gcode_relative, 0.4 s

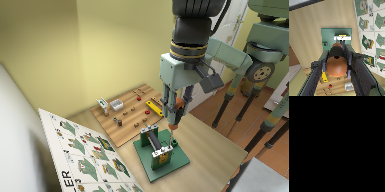R 747 199 283, 1 0 -100, 99 11 1, 31. Base. Camera 895 415 532, -22 -75 -62, -96 29 -1

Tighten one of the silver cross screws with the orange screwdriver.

G91 G1 X-0.1 Y0.0 Z-1.0 A-0.3 B0.4 C-7.1 S0.2
